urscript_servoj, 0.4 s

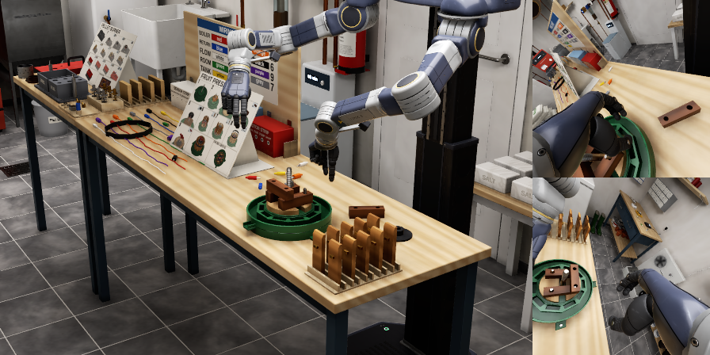R joints 63 68 -81 96 82 -65 -23, 501 -212 294, 0 0 -100, 64 76 0, 49, tips 15 15 124, 24 79 126, 6 79 125, -10 40 66, -22 39 59. L joints 21 71 -115 89 108 -44 -63, 315 -34 146, -5 2 -100, 47 88 -1, 36, tips 15 -21 124, 24 -72 125, 7 -73 125, -10 -40 66, -21 -39 59. Torso joints 787. Base. Camera 1618 1647 979, -50 -78 -37, -84 54 -1
servoj([1.1027, 1.1889, -1.4212, 1.6711, 1.4352, -1.1420, -0.3960]) # right
rq_move(124) # right
set_thumb([0.015, 0.015, 0.124]) # right
set_index([0.024, 0.079, 0.126]) # right
set_middle([0.006, 0.079, 0.125]) # right
set_ring([-0.010, 0.040, 0.066]) # right
set_little([-0.022, 0.039, 0.059]) # right
servoj([0.3651, 1.2417, -2.0092, 1.5489, 1.8822, -0.7743, -1.1011]) # left
rq_move(159) # left
set_thumb([0.015, -0.021, 0.124]) # left
set_index([0.024, -0.072, 0.125]) # left
set_middle([0.007, -0.073, 0.125]) # left
set_ring([-0.010, -0.040, 0.066]) # left
set_little([-0.021, -0.039, 0.059]) # left
set_torso([0.787])
set_base([0.000, 0.000, 0.0000])

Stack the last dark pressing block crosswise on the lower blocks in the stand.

set_little([-0.021, 0.039, 0.059]) # right
servoj([0.3851, 1.1056, -2.1443, 1.5068, 1.8657, -0.7779, -1.1811]) # left
rq_move(147) # left
set_thumb([0.015, -0.019, 0.124]) # left
set_index([0.024, -0.075, 0.125]) # left
set_middle([0.007, -0.074, 0.125]) # left
